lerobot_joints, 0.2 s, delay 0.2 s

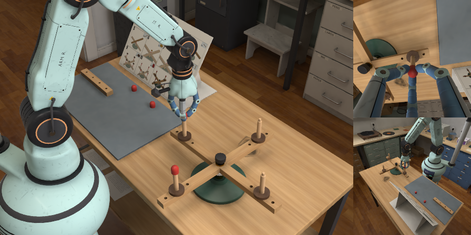R joints 28 13 121 -2 41 -58, 344 -203 168, -2 -6 -100, 85 52 -5, 15, tips 0 -14 145, 14 9 145, -13 9 145. Torso joints 317. Base. Camera -505 -771 1039, 62 43 -65, 57 -82 -1
{"j1.pos": 28.4, "j2.pos": 13.1, "j3.pos": 121.4, "j4.pos": -2.3, "j5.pos": 40.9, "j6.pos": -58.0, "grip.pos": 11, "thumb_x.pos": 0.0, "thumb_y.pos": -14.1, "thumb_z.pos": 145.1, "index_x.pos": 14.1, "index_y.pos": 8.6, "index_z.pos": 145.4, "middle_x.pos": -13.3, "middle_y.pos": 8.6, "middle_z.pos": 145.4, "t1.pos": 317.1, "forward.pos": 0.0, "left.pos": 0.0, "turn_left.pos": 0.0}

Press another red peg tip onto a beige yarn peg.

{"j1.pos": 28.4, "j2.pos": 14.6, "j3.pos": 122.0, "j4.pos": -2.3, "j5.pos": 38.9, "j6.pos": -57.9, "grip.pos": 15, "thumb_x.pos": 1.0, "thumb_y.pos": 11.0, "thumb_z.pos": 129.5, "index_x.pos": -20.2, "index_y.pos": -10.5, "index_z.pos": 117.2, "middle_x.pos": 20.3, "middle_y.pos": -9.4, "middle_z.pos": 118.1, "t1.pos": 316.8, "forward.pos": 0.0, "left.pos": 0.0, "turn_left.pos": 0.0}
